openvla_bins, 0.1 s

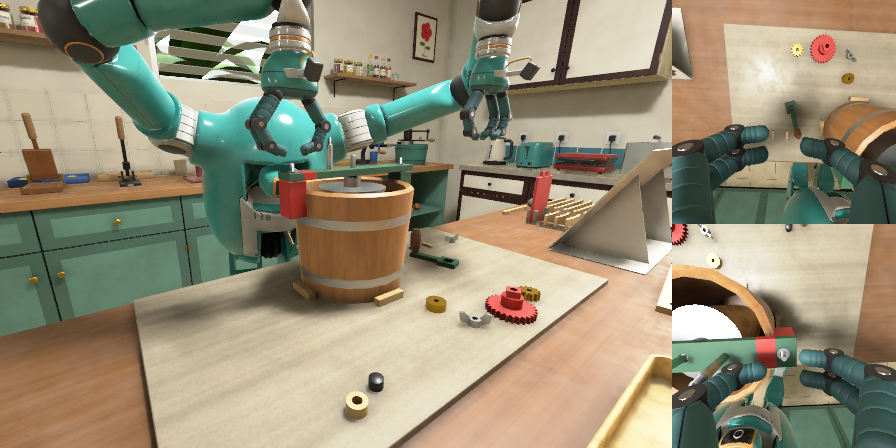R -71 -109 504, -2 96 27, -81 14 -57, 31, tips 0 -25 129, 12 22 131, -12 23 131. L 292 -168 628, 0 96 27, -82 15 -55, 30, tips 0 24 130, 12 -22 131, -12 -23 130. Base. Camera 296, 0 -96 -28

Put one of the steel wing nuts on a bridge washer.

128 127 128 128 128 128 59 128 128 128 128 128 128 128 128 128 128 128 128 128 128 128 60 128 128 128 128 128 128 128 128 128 128 128 128
